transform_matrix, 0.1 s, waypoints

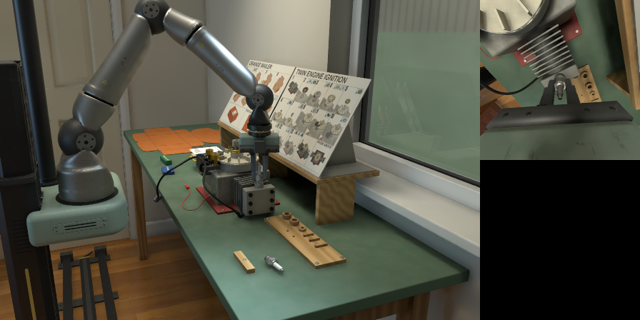R 512 -107 132, 0 0 -100, 93 -36 0, 20. Base. Camera 42 -1212 539, 33 90 -29, 94 -35 0
matrix: 0.360 0.933 0.000 0.512 0.933 -0.360 -0.002 -0.107 -0.002 0.001 -1.000 0.132; gripper: 0.020
base: 0.000 0.000 0.000

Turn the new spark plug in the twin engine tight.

matrix: 0.369 0.929 0.000 0.511 0.929 -0.369 -0.002 -0.108 -0.002 0.001 -1.000 0.132; gripper: 0.039
